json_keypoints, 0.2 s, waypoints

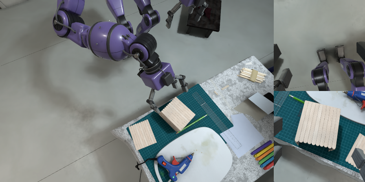R 772 -183 127, 64 18 -74, 27 -96 0, 128. L 486 47 190, 0 0 -100, 0 -100 0, 128. Camera 835 -366 638, -30 15 -94, 47 88 -1
{"right": {"points": [695.2, -205.1, 216.3, 752.3, -112.0, 127.2, 792.4, -254.4, 126.9]}, "left": {"points": [486.0, 46.5, 309.7, 486.0, -27.5, 189.7, 486.1, 120.5, 189.7]}}

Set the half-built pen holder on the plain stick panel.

{"right": {"points": [702.3, -202.2, 200.4, 759.5, -109.0, 111.4, 799.6, -251.4, 111.0]}, "left": {"points": [486.0, 46.7, 309.8, 486.0, -27.4, 189.8, 486.1, 120.6, 189.7]}}
